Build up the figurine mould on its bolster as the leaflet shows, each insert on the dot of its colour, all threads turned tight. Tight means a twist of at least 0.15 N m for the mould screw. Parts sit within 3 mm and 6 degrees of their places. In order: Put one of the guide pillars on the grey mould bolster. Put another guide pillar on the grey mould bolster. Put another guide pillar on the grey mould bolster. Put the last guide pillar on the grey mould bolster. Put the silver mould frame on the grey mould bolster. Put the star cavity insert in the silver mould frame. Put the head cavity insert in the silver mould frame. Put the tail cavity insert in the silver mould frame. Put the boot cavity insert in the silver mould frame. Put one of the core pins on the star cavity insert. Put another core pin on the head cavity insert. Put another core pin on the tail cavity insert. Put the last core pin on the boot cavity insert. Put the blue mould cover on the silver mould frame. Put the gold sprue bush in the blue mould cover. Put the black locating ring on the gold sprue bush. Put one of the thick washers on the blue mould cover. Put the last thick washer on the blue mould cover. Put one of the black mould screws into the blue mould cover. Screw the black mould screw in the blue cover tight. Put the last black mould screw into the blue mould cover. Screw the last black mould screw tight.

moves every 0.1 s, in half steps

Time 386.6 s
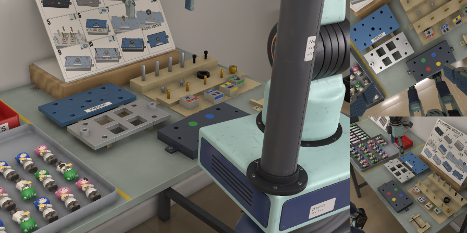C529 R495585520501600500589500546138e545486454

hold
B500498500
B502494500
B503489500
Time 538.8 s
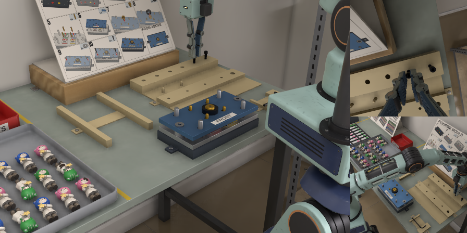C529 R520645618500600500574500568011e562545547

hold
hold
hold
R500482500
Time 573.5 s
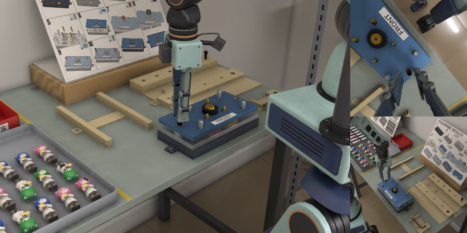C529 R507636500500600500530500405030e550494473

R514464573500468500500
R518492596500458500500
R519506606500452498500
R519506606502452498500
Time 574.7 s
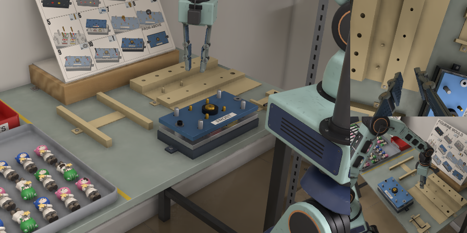C529 R519634565500600500597499477030e554505511

R519504604500452500500
R519504604500452500500
R519506606502452502500
R519506602502454502500
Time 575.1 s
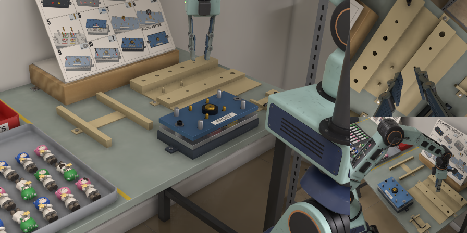C529 R523635586500600499600500509030e558514526

R519506602502454500500
R519506604502452500500
R519506604502452500500
R518504600502456500500
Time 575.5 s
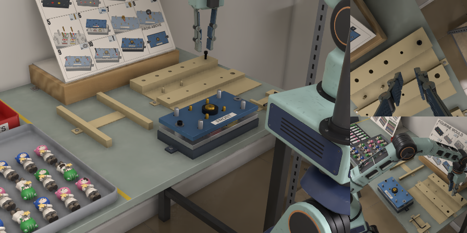C529 R527636609500600499590500544030e562530540

R515506586502462500500
R512510571502468500500
R508518545502480500500
R502524520504492502500
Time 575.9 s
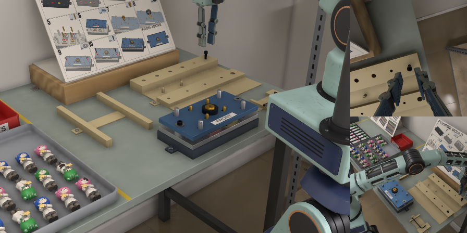C529 R530639626501600499574501567030e563548549

R499516506
R498502502502500500500
hold
hold
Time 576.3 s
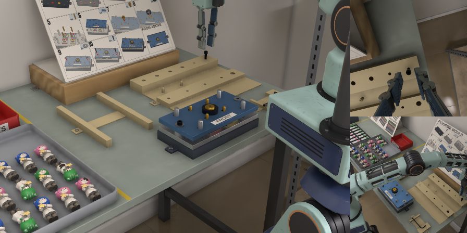C529 R530640627500600500574500568030e564548549

R500516500
R500530500
R500528500
R500514500
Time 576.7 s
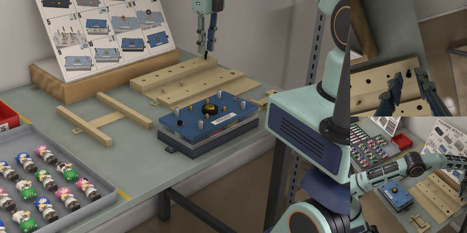C529 R530645627500600500574500567030e563551550

hold
hold
R500500500500498500470
hold
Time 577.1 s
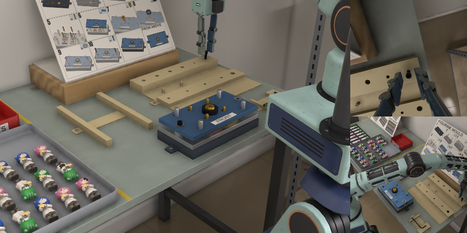C529 R530646627500600500573500568029e563551550

R500500500500500500500
hold
hold
hold
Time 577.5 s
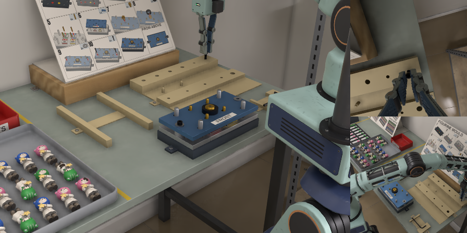C529 R530646627500600500573500568011e563551550

hold
hold
R500482500
R500464500
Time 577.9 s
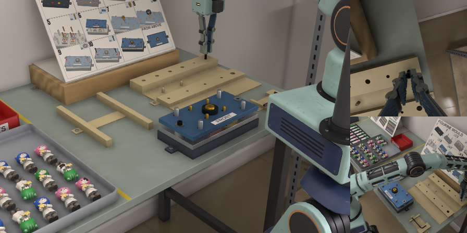C529 R530644627500600500573500568010e563550549

R500450500
R500446496500498500500
R504448474500482500500
R510458449498464500500
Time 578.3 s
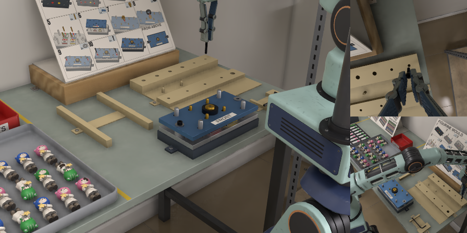C529 R530634626500600500572500570010e565541547

R515472423498448500500
R516486405498436500500
R517492395500430498500
R517492393498428498500
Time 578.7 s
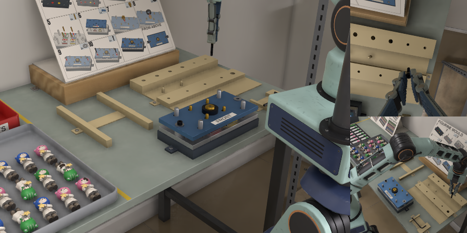C529 R533629609499600501537500593010e571519536

R517492395496428498500
R517492397496428500500
R517492395498428500500
R517492395498430500500
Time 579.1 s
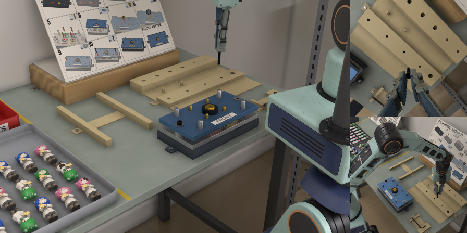C529 R537627586500600501482499598010e579505525

R517492397498430498500
R517492397498428498500
R517492397498430500500
R517492395498428500500
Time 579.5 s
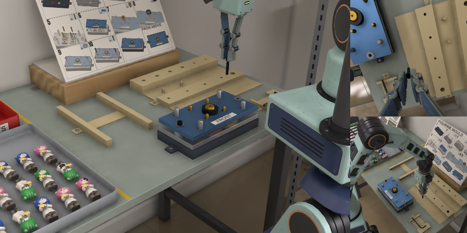C529 R542625560500600501429499570010e585495512

R517492399498430498500
R514492407498436498500
R511496423496446500500
R509502437496456500500
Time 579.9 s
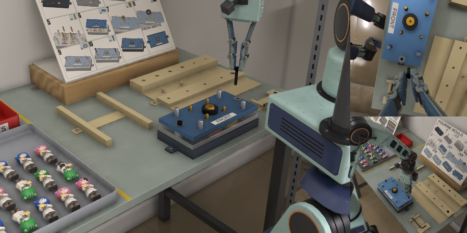C529 R545624540500600501404500529010e589489500

R505514462498474500500
R501522484498490500500
R500516496498498500500
hold
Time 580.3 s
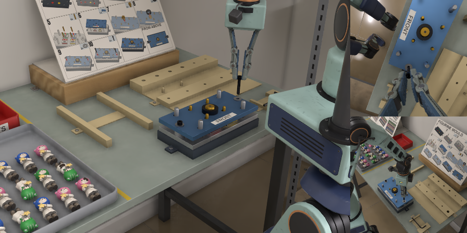C529 R546627535500600499401500517010e589489500

hold
hold
R500508502
R498518502
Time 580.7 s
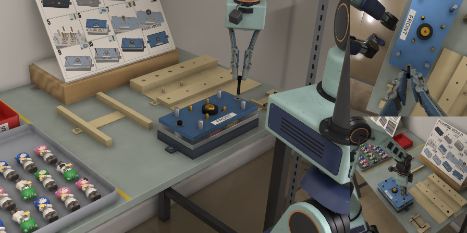C529 R546628535500600500401500517010e589489501

R498522500
R500522500
R500526500
R500530500
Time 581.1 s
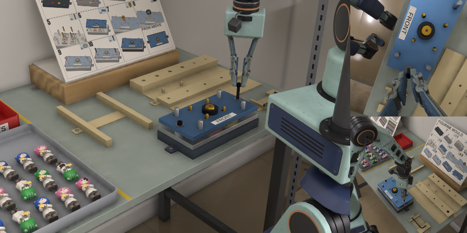C529 R546633535500600500401500517010e587491506

R500534500
R500532500
R500524500
R502516498
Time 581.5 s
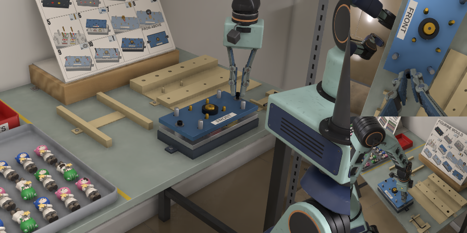C529 R546640535500600499401501517011e584494511

hold
R498504500
hold
hold
R498504500500544500500
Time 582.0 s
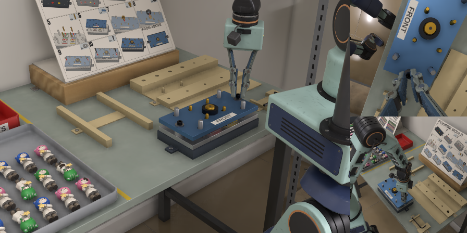C529 R546640535500600500401500517010e584495511

R498504500500590500500
R498504500500606500500
R498504500500610500500
R498504502500608500500
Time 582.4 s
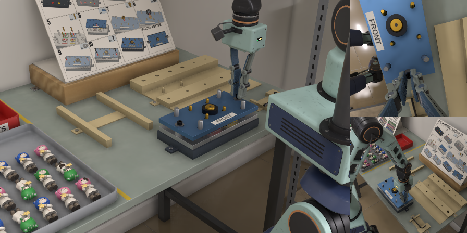C529 R546640535500600500430500572010e578493508

R498504502500608500500
R498502502500610500500
R498502502500610500500
R500502502500608502500
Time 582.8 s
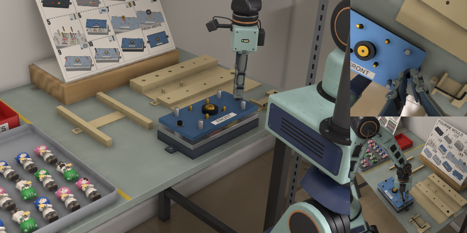C529 R546640535500600500515500599010e573493504

R500502502500610502500
R500502502500610500500
R500502502500608500500
R500502502500610500500
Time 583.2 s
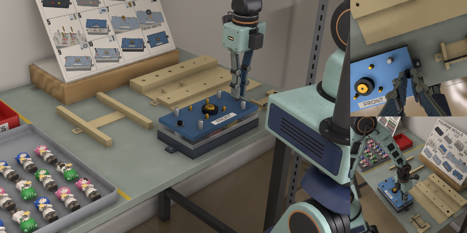C529 R546640534500600500582500557010e568493501

R500502502500608500500
R502502502500608500500
R502502502500608500500
R502502502500608500500
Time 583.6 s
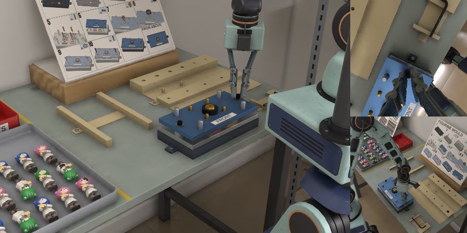C529 R546640534500600500598500479010e563493497

R502502502500608500500
R502502502500610500500
R502502502502608500500
R502502502502610500500
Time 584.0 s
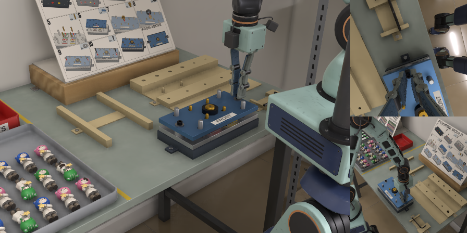C529 R546641534500600500553500415010e558494493

R504500502502610500500
R504500502500608500500
R504500502500602500500
R502500502502564500500
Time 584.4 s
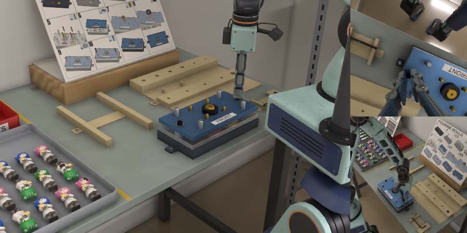C529 R546641534500600499476499403010e552496489

hold
hold
hold
R504500502500502500510
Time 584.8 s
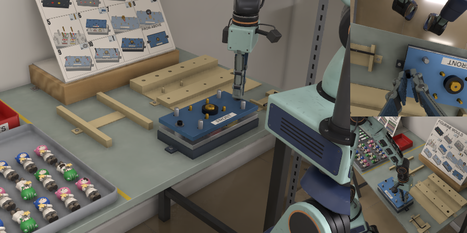C529 R546641534500600500467500406010e551496488

hold
hold
hold
R496500500500474500500
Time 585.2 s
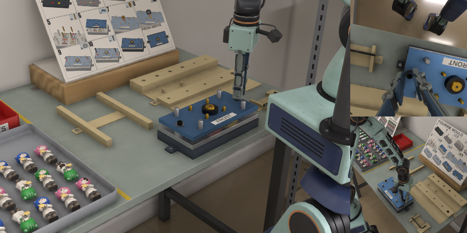C529 R546641535500600500466500406021e551496489

R496500500500428498500
R498500500500396498500
R498500500500386500500
R500500500500386500500
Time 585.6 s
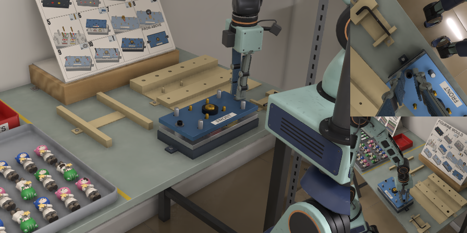C529 R546641535500600500543500410021e556495492

R500498500500386500500
R500500500500384500500
R500500500500384500500
R500500500500386500500
